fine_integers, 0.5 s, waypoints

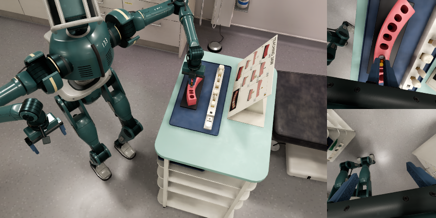R 297 -358 1113, 0 0 -100, 0 -100 0, 110. L 371 390 926, 0 0 -100, 86 51 0, 10. Base. Camera 1002 -447 2122, -41 41 -81, 69 72 1
29682,-35840,111259,31413,1,-5,11000,37083,39002,92649,-15543,-27290,-31,1010,0,0,0

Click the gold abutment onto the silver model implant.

29683,-35837,111264,31411,3,-4,11000,37091,39222,91664,-15540,-27299,-33,0,-9,17,2
